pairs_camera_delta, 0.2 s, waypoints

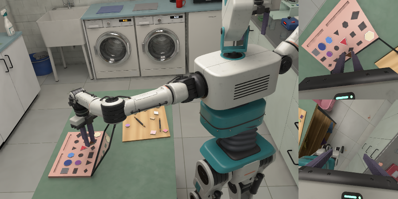R 551 -344 1476, 8 83 55, 92 -27 27, 128. L -291 209 1364, 10 87 48, 57 -44 69, 26. Base. Camera 963, -8 -83 -55

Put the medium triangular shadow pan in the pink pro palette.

R: position x=+1 y=+0 z=+0 | L: position x=-3 y=+61 z=-55 rotation rx=-0.2 ry=+0.1 rz=+0.6 grip=-26 | base forward=+0 left=+0 turn_left=+0.0
